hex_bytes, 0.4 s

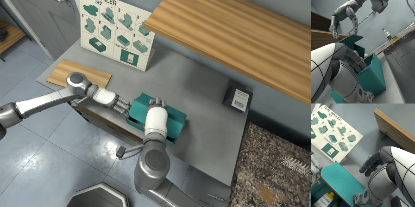R 50 523 185, 7 90 42, 14 -43 89, 50, tips 13 18 134, 24 84 135, 7 84 135, -11 84 131. L -77 668 235, 60 76 -25, -71 65 29, 59, tips 12 -13 134, 25 -89 136, 7 -89 135, -12 -89 131. Base. Camera 738, 11 91 40, 99 -12 0

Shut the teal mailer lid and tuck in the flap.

7D97CF8588567D684B83880080080080080080080080080080080080080583D8778008008006C2800800800800800800800800800800800800800800800
